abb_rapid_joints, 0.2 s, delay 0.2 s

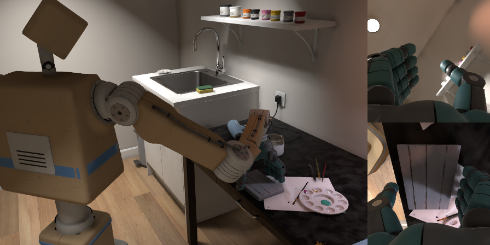R joints 13 54 83 53 -96 43, 454 -569 789, 1 -1 -100, 70 -71 2, 147, tips 0 -88 180, 43 85 183, 14 85 183, -14 85 183, -43 85 183. L joints 29 20 52 -14 91 88, 595 235 1091, 16 -55 82, 1 -83 -56, 55, tips 0 42 181, 43 -39 184, 14 -39 184, -14 -39 184, -43 -39 184. Torso joints 490. Camera -755 -709 1525, 87 33 -37, 33 -94 -5
T_ROB_R: MoveAbsJ [13.0,54.4,82.5,52.9,-95.6,43.0], vmax, fine, tool0;
T_ROB_R: g_MoveTo 147.1;
T_ROB_R: Set_thumb [0.0,-88.0,180.3];
T_ROB_R: Set_index [42.7,84.9,183.2];
T_ROB_R: Set_middle [14.2,84.9,183.2];
T_ROB_R: Set_ring [-14.2,84.9,183.2];
T_ROB_R: Set_little [-42.7,84.9,183.2];
T_ROB_L: MoveAbsJ [29.4,20.3,51.9,-13.7,90.8,87.8], vmax, fine, tool0;
T_ROB_L: g_MoveTo 55.2;
T_ROB_L: Set_thumb [0.0,42.3,180.6];
T_ROB_L: Set_index [42.7,-38.6,183.8];
T_ROB_L: Set_middle [14.2,-38.6,183.8];
T_ROB_L: Set_ring [-14.2,-38.6,183.8];
T_ROB_L: Set_little [-42.7,-38.6,183.8];
Set_torso [490.4];

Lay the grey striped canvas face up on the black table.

T_ROB_R: MoveAbsJ [12.4,62.0,90.0,58.2,-95.8,48.5], vmax, fine, tool0;
T_ROB_R: g_MoveTo 147.6;
T_ROB_R: Set_thumb [0.0,-88.4,180.5];
T_ROB_R: Set_index [42.7,85.6,183.3];
T_ROB_R: Set_middle [14.2,85.6,183.3];
T_ROB_R: Set_ring [-14.2,85.6,183.3];
T_ROB_R: Set_little [-42.7,85.6,183.3];
T_ROB_L: g_MoveTo 55.3;
T_ROB_L: Set_thumb [0.0,42.6,181.0];
T_ROB_L: Set_index [42.7,-38.8,183.8];
T_ROB_L: Set_middle [14.2,-38.8,183.8];
T_ROB_L: Set_ring [-14.2,-38.8,183.8];
T_ROB_L: Set_little [-42.7,-38.8,183.8];
